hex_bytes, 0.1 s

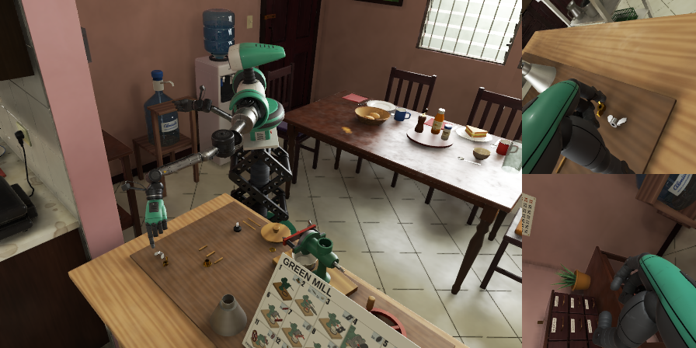R -499 804 2096, -96 -11 -26, -28 36 89, 19, tips 17 23 106, 17 70 107, 6 44 74, -10 40 66, -22 39 59. L -370 946 1080, 0 100 0, -19 0 98, 72, tips 15 12 123, 16 -105 124, 6 -44 74, -10 -40 66, -22 -39 60. Base. Camera 1026, 2 52 85, 100 -4 0

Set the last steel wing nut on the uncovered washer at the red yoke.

800800800800800800CE68008008008008008008008008008008008008008008007E07DF80080180087264B8007B57FF80A82C7FD800800800800800800800800800800800800
